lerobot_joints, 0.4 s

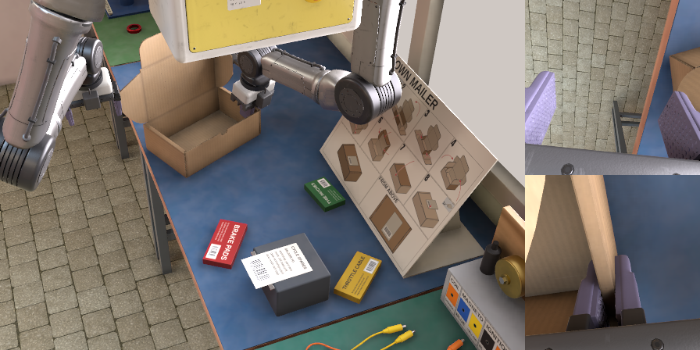R joints -5 4 -22 89 2 -71 -2, 367 -117 912, 19 8 -98, 40 -92 1, 9. L joints -8 29 -22 113 19 -81 28, 357 251 1016, 23 -3 -97, -4 -100 3, 93. Torso joints 667. Base. Camera -941 333 1916, 71 -26 -66, -35 -94 0
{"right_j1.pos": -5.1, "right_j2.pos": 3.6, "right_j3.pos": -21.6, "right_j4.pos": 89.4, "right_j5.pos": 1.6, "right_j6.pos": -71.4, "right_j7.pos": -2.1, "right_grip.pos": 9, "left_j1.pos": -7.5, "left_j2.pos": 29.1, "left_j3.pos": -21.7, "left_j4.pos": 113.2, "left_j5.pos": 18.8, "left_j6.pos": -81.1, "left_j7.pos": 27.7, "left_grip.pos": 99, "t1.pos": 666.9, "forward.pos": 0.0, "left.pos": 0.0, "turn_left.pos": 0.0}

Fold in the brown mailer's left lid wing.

{"right_j1.pos": -4.9, "right_j2.pos": 3.6, "right_j3.pos": -21.7, "right_j4.pos": 89.3, "right_j5.pos": 2.0, "right_j6.pos": -71.6, "right_j7.pos": -2.4, "right_grip.pos": 0, "left_j1.pos": -12.0, "left_j2.pos": 27.6, "left_j3.pos": -24.1, "left_j4.pos": 116.9, "left_j5.pos": 11.3, "left_j6.pos": -79.1, "left_j7.pos": 30.5, "left_grip.pos": 100, "t1.pos": 666.8, "forward.pos": 0.0, "left.pos": 0.0, "turn_left.pos": 0.0}
